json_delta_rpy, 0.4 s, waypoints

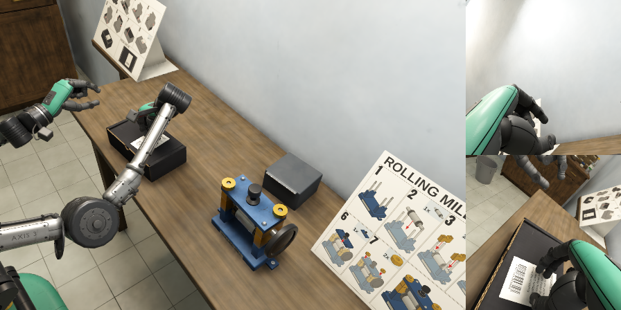R 628 -75 904, -1 5 -100, 10 99 5, 29, tips 15 25 124, 24 68 126, 7 68 125, -10 40 66, -21 39 60. L 556 78 989, 89 -1 -45, -44 -28 -86, 8, tips 15 -31 125, 15 -63 125, 7 -43 74, -10 -40 66, -21 -39 60. Base. Camera 236 -738 1559, 54 48 -69, 71 -70 7

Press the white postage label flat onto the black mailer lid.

{"right": {"position": {"x": 1.3, "y": 0.3, "z": -10.9}, "rotation": {"roll": 0.0, "pitch": -0.2, "yaw": -0.1}, "thumb": {"thumb_x": 0.1, "thumb_y": -0.2, "thumb_z": 0.0}, "index": {"index_x": 0.1, "index_y": -0.1, "index_z": 0.1}, "middle": {"middle_x": 0.0, "middle_y": -0.1, "middle_z": 0.0}, "ring": {"ring_x": 0.0, "ring_y": 0.1, "ring_z": 0.0}, "little": {"little_x": 0.3, "little_y": 0.1, "little_z": 0.1}}, "left": {"position": {"x": -0.1, "y": -0.2, "z": -0.1}, "thumb": {"thumb_x": 0.2, "thumb_y": 0.0, "thumb_z": 0.0}, "index": {"index_x": -0.2, "index_y": -0.1, "index_z": 0.0}, "middle": {"middle_x": -0.9, "middle_y": 0.0, "middle_z": -0.5}, "ring": {"ring_x": -0.1, "ring_y": -0.2, "ring_z": 0.1}, "little": {"little_x": -0.4, "little_y": 0.2, "little_z": -0.7}}, "base": {"forward": 0.0, "left": -0.1, "turn_left": 0.0}}
